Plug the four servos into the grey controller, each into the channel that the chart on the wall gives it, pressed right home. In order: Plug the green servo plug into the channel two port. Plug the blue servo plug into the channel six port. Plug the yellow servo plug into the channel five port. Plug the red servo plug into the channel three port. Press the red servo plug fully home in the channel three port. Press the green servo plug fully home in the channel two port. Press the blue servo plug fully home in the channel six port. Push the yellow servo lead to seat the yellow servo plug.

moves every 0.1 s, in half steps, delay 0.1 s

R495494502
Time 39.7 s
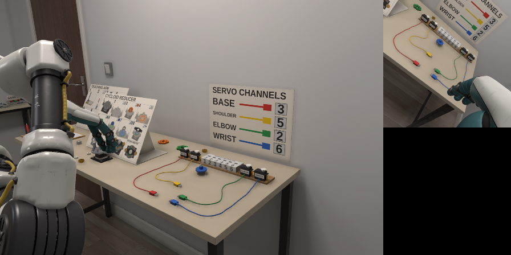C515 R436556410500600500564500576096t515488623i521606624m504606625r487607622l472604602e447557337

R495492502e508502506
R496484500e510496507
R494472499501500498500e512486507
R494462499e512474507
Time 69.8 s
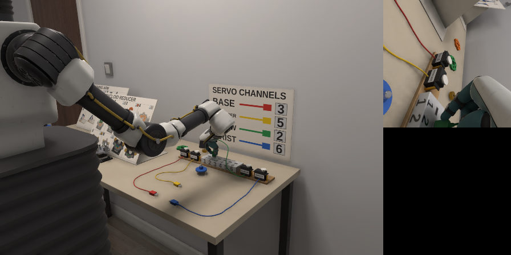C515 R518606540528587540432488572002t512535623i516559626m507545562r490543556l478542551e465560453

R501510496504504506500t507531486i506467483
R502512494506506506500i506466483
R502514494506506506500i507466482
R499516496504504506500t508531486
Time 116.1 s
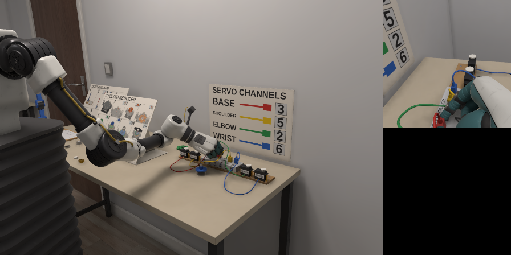C515 R523605535548573548574496433002t516536624i518560626m507545563r490543556l478541551e431572466

R496514502497500498500
hold
hold
hold
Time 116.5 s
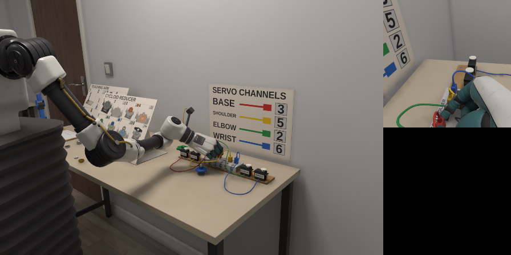C515 R523605535549573548574494433001t517536623i518561626m507545563r490543556l478541551e431572467

hold
hold
R499512502499502502500
R499514502499504502500t502529487i504468484
R496516502499506502500t502530486i504467483
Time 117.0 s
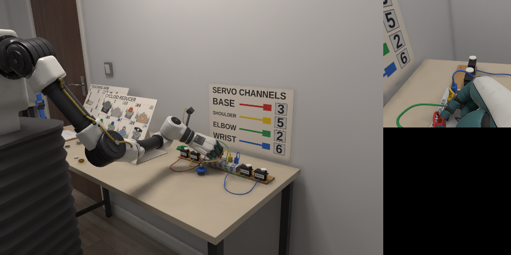C515 R523605535549573548574494433001t517536624i518560626m507545563r490543556l478541551e431572467

R496518502499508502500
R498518503499506502500
R498520503497504500500
R498522503
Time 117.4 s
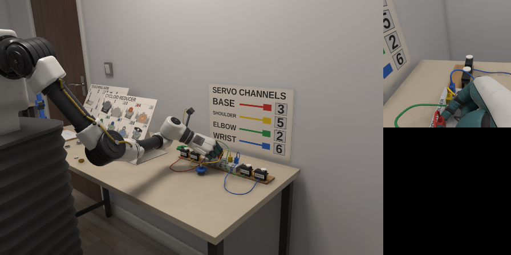C515 R523606535552572546571494430001t518537623i516561626m507545563r490543556l478541551e430573469

R498524503497502500500
R496524505494502501500
hold
hold
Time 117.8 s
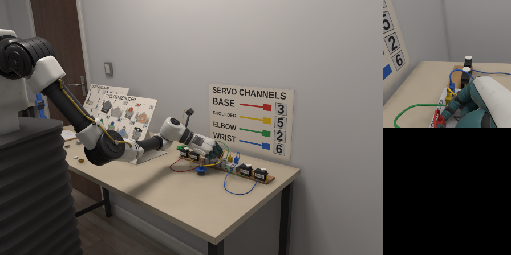C515 R523606535554572544570491429001t519538623i516562626m507545563r490543556l478541551e429573471

hold
hold
R498524503497494500500
R498524503496490499500
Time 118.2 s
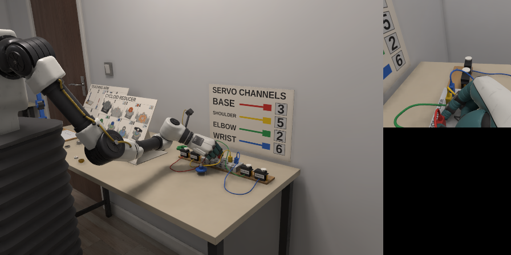C515 R523606535554572544570490429000t519538623i516562626m507545563r490543556l478541551e429573470

R498524503498496503500
R499520502501504506500
R499522502499502504500
R498522503497498500500
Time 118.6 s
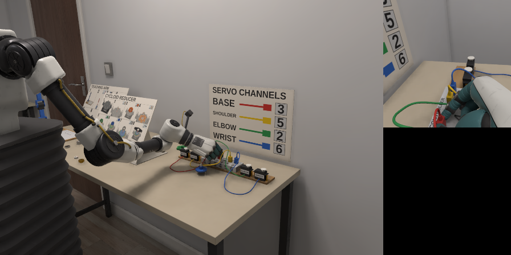C515 R523607535553572545572490431000t519538623i516562626m507545563r490543556l478541551e429573470

R498522503497496500500
hold
hold
R499508502
